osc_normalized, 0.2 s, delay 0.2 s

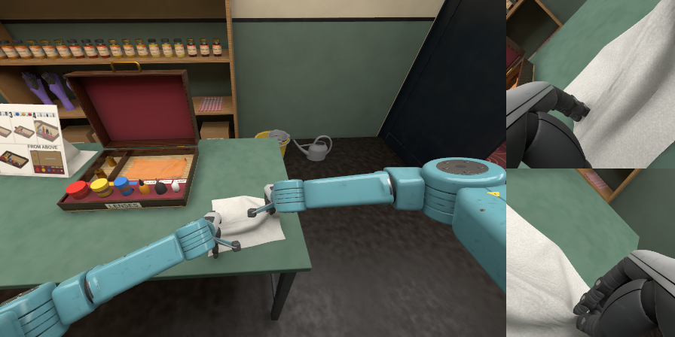R 504 -96 68, 0 0 -100, 100 0 0, 0, tips 13 41 122, 22 50 125, 4 51 126. L 455 83 13, 2 0 -100, -100 0 -2, 96, tips 15 9 124, 21 -104 125, 4 -110 125. Base. Head -5 42. Camera 130 -7 595, 74 -6 -67, -9 -100 0

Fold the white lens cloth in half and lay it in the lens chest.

[0.000, 0.000, 0.000, 0.000, 0.000, 0.000, 1.00, 0.000, 0.000, 0.000, 0.000, 0.000, 0.000, 0.000, 0.000, 0.000, 0.007, -0.003, 0.015, 0.000, 0.006, 0.000, -1.00, 0.007, -0.002, -0.004, 0.000, 0.006, -0.003, 0.000, 0.016, 0.000, 0.000, 0.000, 0.000, 0.000, 0.000]
